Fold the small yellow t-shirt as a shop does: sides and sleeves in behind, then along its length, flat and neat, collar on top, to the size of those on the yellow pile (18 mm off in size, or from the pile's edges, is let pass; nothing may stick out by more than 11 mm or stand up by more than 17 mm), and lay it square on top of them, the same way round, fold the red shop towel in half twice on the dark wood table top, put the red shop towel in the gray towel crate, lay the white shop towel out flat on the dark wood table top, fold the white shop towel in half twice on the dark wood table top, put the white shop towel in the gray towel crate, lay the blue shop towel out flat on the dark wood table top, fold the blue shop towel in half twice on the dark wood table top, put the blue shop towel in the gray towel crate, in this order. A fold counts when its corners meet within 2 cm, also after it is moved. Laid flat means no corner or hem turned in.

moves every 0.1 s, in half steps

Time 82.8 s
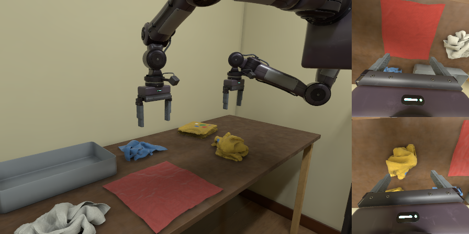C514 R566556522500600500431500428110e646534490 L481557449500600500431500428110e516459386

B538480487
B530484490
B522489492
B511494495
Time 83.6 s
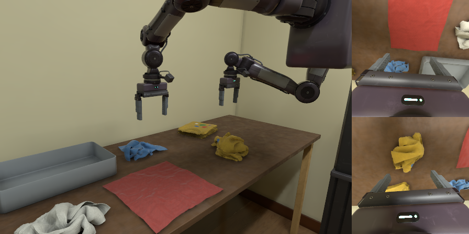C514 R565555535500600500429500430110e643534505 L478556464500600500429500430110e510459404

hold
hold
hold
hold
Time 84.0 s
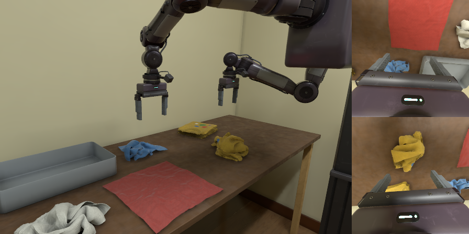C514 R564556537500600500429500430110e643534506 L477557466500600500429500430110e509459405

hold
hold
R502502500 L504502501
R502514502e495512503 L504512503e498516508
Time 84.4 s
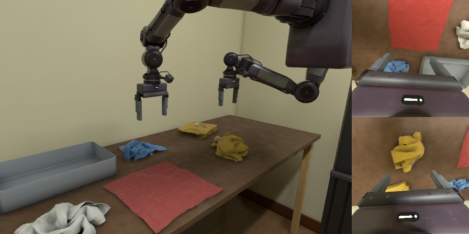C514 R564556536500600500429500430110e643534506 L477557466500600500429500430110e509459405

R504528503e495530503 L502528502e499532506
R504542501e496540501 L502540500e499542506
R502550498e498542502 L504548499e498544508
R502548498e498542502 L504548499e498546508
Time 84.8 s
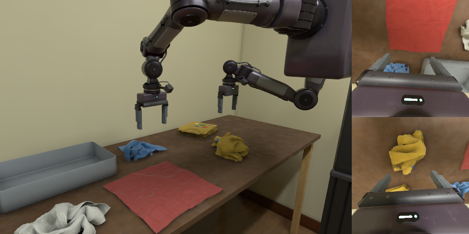C514 R564566536500600500429500430110e643542506 L477567466500600500429500430110e509467405

R504544499e498542502 L504544499e499546506
R504538501e496540501 L504538501e499542506
R504538501e495540503 L504538499e499540506
R502540500e495540503 L502538500e499542506
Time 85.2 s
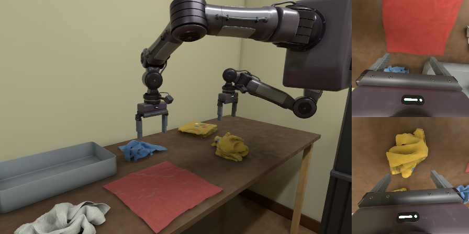C514 R564575536500600500429500430110e644551506 L477577466500600500429500430110e509476405

R502540500e496540501 L502538500e499544506
R502538500e494538501 L502536498e499542506
R504528499e491538502 L504528499e500536502
R504514499e491528502 L504514499e500526502
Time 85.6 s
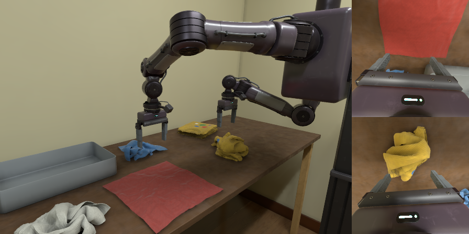C514 R564583536500600500429500430110e643560506 L477584466500600500429500430110e509485405

hold
hold
hold
hold
hold
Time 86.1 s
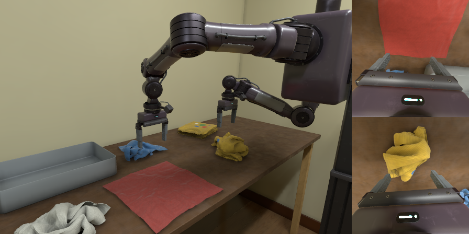C514 R564583536500600500429500430110e643561506 L477584466500600500429500430110e509486405

R500500502
R491494506505496505500
R477482516514492511500
R460470527523488517500
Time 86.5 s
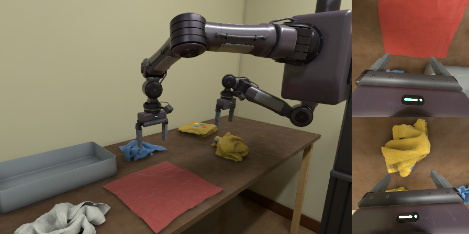C514 R560580539495600507432502427110e643561508 L477584466500600500429500430110e509486405

R441456533532482525500
R426442533537474530500
R415428526542468535500 L502498500
R409418517546460537500
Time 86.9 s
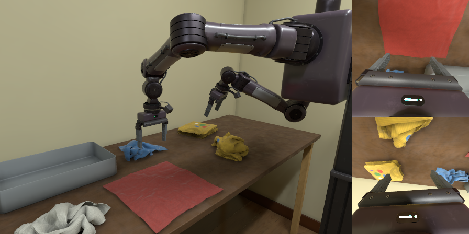C514 R543567545469589532447511416110e641558521 L477584466500600500429500430110e509486405

R408414503548452538500
R412418483548446536500
R423430465545440531500e496446595
R442448452540434524500e500436596
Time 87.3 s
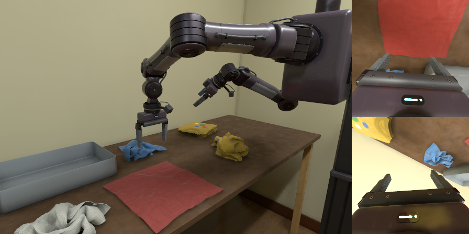C514 R524551540434565538480534408110e640549541 L477584466500600500429500430110e509486405

R466476445536430513500e508428595
R494508448530432502500e515420591
R522536459524434490500e523414584
R551560477518440479500e530410575
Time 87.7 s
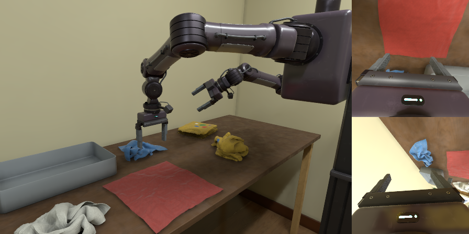C514 R524555531421560514525553419110e644532561 L477584466500600500429500430110e509486405

R579576501512448470500e536408564
R601580524506458460500e540408555
R621576540500470455500e543412543
R631566550495480454500e546418533
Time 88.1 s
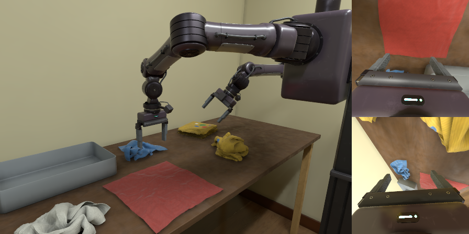C514 R546571536440580497560542432110e653513573 L477584466500600500429500430110e509486405

R636554553493488454500e544430523
R635540551490494457500e544438515
R626526543487500461500e543444510
R612516534486504465500e536458505
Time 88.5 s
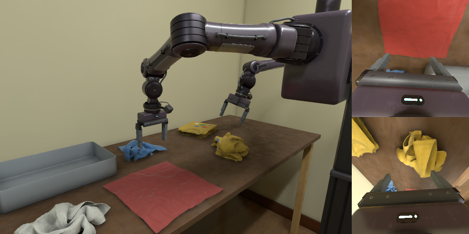C514 R574579547467594488571516432110e665499577 L477584466500600500429500430110e509486405

R595508524487506471500e530468502
R576504517490506478500e524476501
R553500510493504484500e512482500
R529498506496502491500e502490500
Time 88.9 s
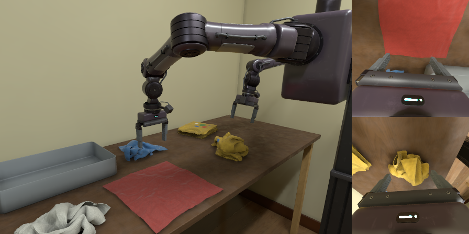C514 R588580550480596482570501429110e671493577 L477584466500600500429500430110e509486405

R514500503e500498500
Re494500501
hold
R502498498500500500500
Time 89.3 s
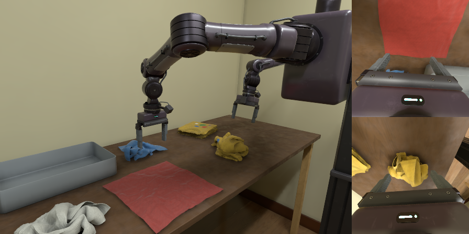C514 R589580550481597482570500429110e671492577 L477584466500600500429500430110e509487405

R502498498
hold
hold
R504498499
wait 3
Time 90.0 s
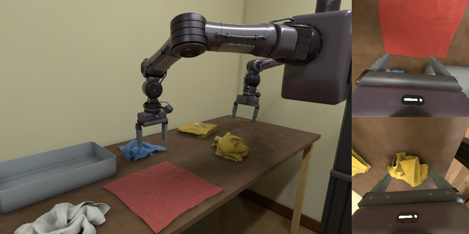C514 R589580550481597482570500428110e672492577 L477584466500600500429500430110e509487405

R500514498500500500497
R497530495500500500492
R493548495
R489560494500500500486
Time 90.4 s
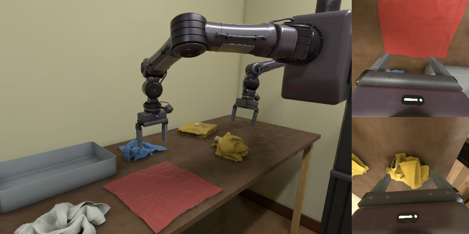C514 R588586550482597482570500428109e669495577 L477584466500600500429500430110e509487405

R491566492
R491566494500500500495
R491566494
R489564492502500502497e466526496
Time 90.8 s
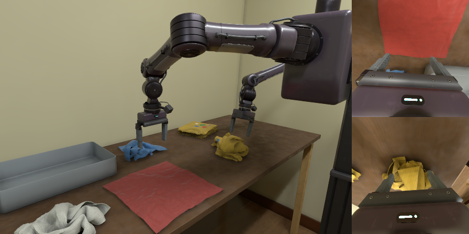C514 R585601548482597481570499429091e663502576 L477584466500600500429500430110e509487405

R491550492e474522495
R494536497e485520495
R500518498e486508497
R502504498e494504499
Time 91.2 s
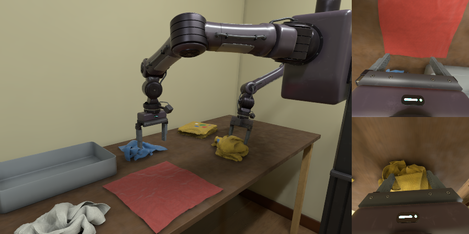C514 R583610547482597482570500429088e659505576 L477584466500600500429500430110e509486405

Re496502499
hold
hold
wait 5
R502500500500500500490
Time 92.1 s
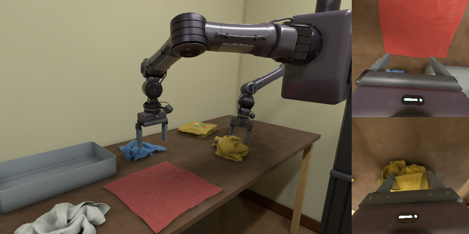C514 R583609547481597482570500429088e660506576 L477584466500600500429500430110e509486405

R502500500500500500490
R502498498500500500490
R504498499500500500490
R502498500500500500490
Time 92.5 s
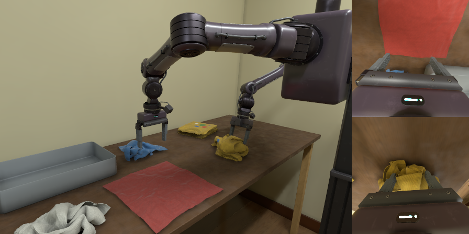C514 R583609547482597482570500429078e659506575 L477584466500600500429500430110e509486405

R502500500500500500490
R502500500500500500490
R504500499500500500490
R502498498500500500490
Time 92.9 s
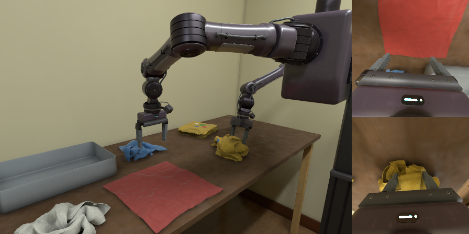C514 R583610547482597482570500429059e659506575 L477584466500600500429500430110e509486405

R502498500500500500490
R502498500500500502490
R502500500500500502490
R502500498500500500490
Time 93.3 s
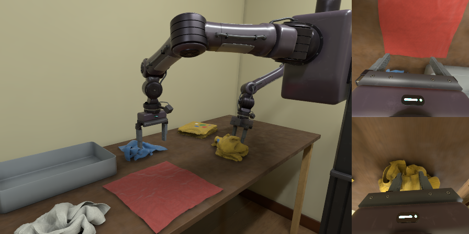C514 R583610547481597482570500429039e660506575 L477584466500600500429500430110e509486405

R502498498500500500490
R502498500500500500490
R502498500500500500490
R502500500500500500490
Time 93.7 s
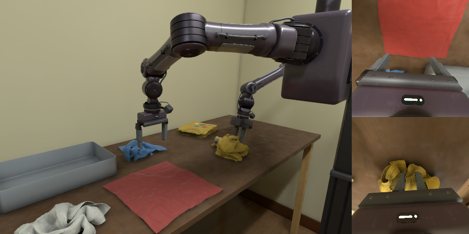C514 R583609547482597482570500429020e659506575 L477584466500600500429500430110e509486405

R502500500500500500490
R504498499500500500491
R504498499500500500492
R502498500500500500495
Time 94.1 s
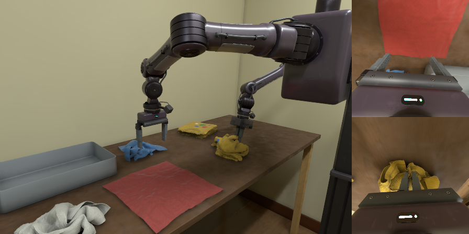C514 R583609547482597482570500429007e660506575 L477584466500600500429500430110e509486405

hold
hold
hold
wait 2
R503482496499502504500 L504494499504506503500
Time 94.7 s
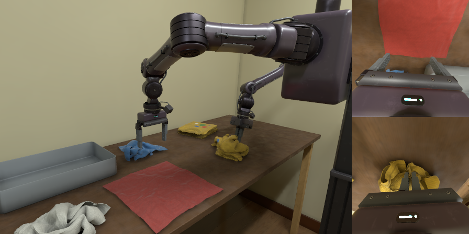C514 R583609547482597482570500429007e659506575 L477584466500600500428500430110e509486405

R501462494497504506500 L506490499507510503500
R498440491494506509500 L509484498511516506500
R496424489492506511500 L511480496515522509500
R496418487490506510500 L511480496515524509500
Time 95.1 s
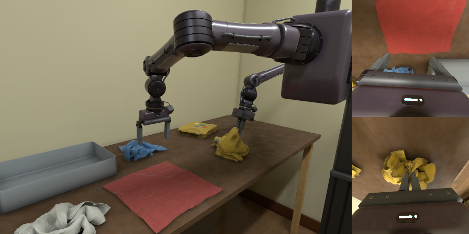C514 R582595545474594478567501426007e666502576 L479581465496599510419502441110e512486397

R494418487490506510500 L511480498515524507500
R492420488492508511500e526472501 L510480500517524507500
R490418488492508511500 L512480500517522507500
R490418486490506510500 L513480498515522507500
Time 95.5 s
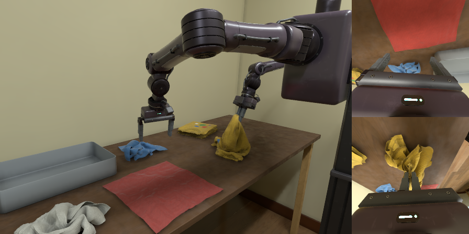C514 R580577542466590474563501422007e674496576 L481577465493597522410504457110e517487387

R492418488490506510500 L515480499515524509500
R492418488490508510500 L515480499517524509500
R490418486492508511500 L515478499517524507500
R489420486491506513500 L513478498515524507500
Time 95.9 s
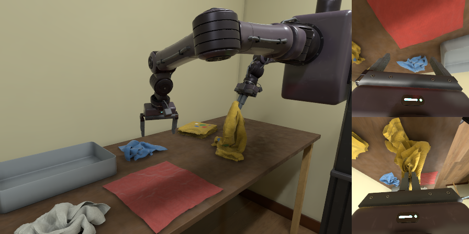C514 R578559540457585470558501419007e680492575 L483573465492593535403502474110e522489378

R488420488491506513500e519478498 L512480500515524507500
R488420488491508513500 L516482501518522503500
R486418487491510515500 L518480499518522501500
R486418487491512517500 L518480499518524499500
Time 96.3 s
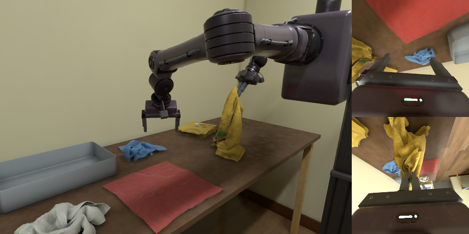C514 R574542537446578468553501415007e684488574 L486569465497588548400501492110e528491371

R486418487490512518500 L520480500519524496500
R484418489490512518500 L520480500519524496500
R482418488493514517500 L518480499519524498500
R480418488493512517500 L520480502519524498500
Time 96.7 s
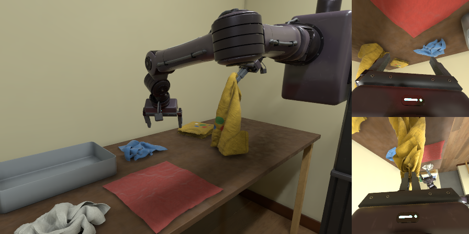C514 R570524534434569470544503410007e688486573 L490565465510580559401504511110e531491368

R480418488492512519500e505482495 L522480500519524496500
R480418488492512519500 L522480500519524496500
R480418490492512519500 L522480500519524498500
R478418490491512517500 L522480500517524497500
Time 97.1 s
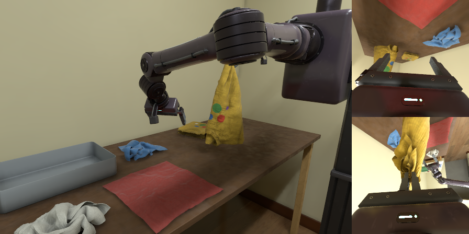C514 R565506532423557472536503407007e689483572 L494561465524570567405503530110e532491367

R478418490491512517500 L522480500517524495500
R478418488492514519500 L524480501519524496500
R478420490492512519500 L522480500519524498500
R483434491493510515500 L520484500515520497500
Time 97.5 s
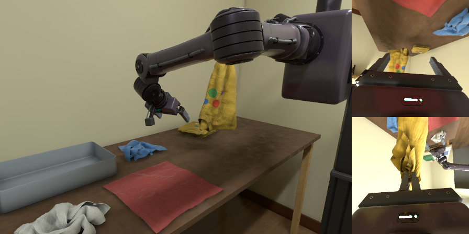C514 R559489529414545476527501404007e686480573 L499556465538560570412501547110e531491368

R489454494496508509500 L514488501511514498500
R494476497497504506500 L510494500
hold
L504498501500500500500
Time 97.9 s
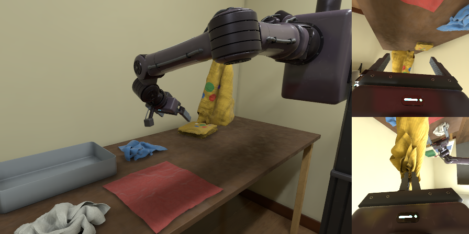C514 R557485529412542478525500403007e683479574 L500556465541557571414500551110e530490369

hold
hold
L502498498
hold
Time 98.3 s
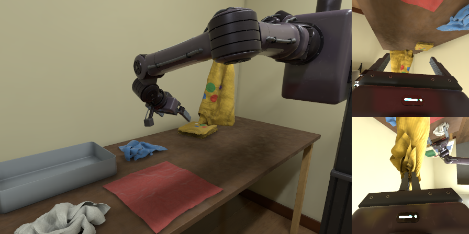C514 R558485529412542478525500403007e684479574 L500556465542557571414500551110e530490369

R506498501
hold
hold
hold
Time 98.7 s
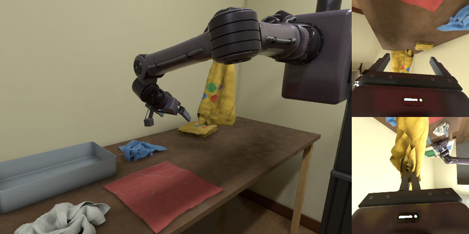C514 R558485529412542478525500403007e684479574 L500556465541557571414500551110e530490369

hold
hold
hold
hold
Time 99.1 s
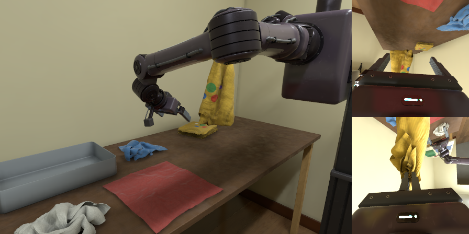C514 R558485529412542478525500403007e684479574 L500556465541557571414500551110e530490369

hold
hold
hold
hold
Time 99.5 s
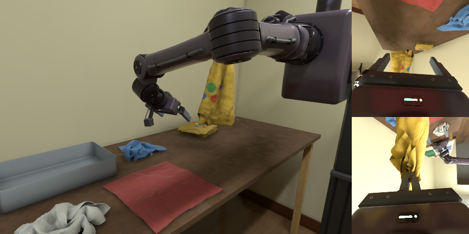C514 R558485529412542478525500403007e684479574 L500556465541557571414500551110e530490369

hold
hold
hold
hold
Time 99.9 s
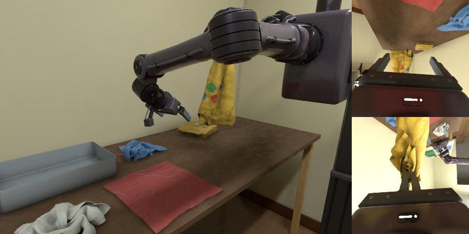C514 R558485529412542478525500403007e684479574 L500556465541557571414500551110e530490369

hold
hold
hold
hold
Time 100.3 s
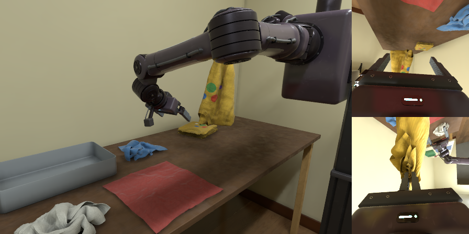C514 R558485529412542478525500403007e684479574 L500556465541557571414500551110e530490369

hold
hold
hold
hold
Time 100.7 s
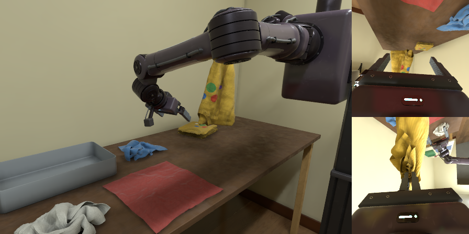C514 R558485529412542478525500403007e684479574 L500556465541557571414500551110e530490369

hold
hold
hold
hold
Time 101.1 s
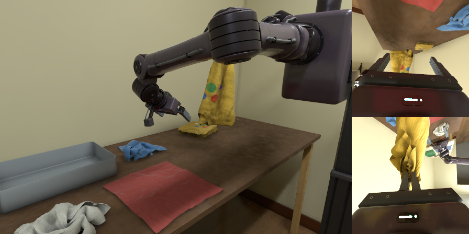C514 R558485529412542478525500403007e684479574 L500556465541557571414500551110e530490369

hold
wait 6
R503502505502496498500
R504504509505492495500e500494500
R505506515505486493500
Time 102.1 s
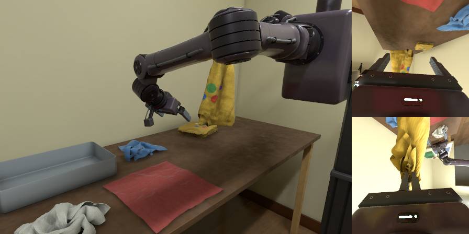C514 R558485530414544476528501404007e684479574 L500556465541557571414500551110e530491369

R504508519508482489500
R504510519509478487500
R504510519509478487500
R504510519510480490500
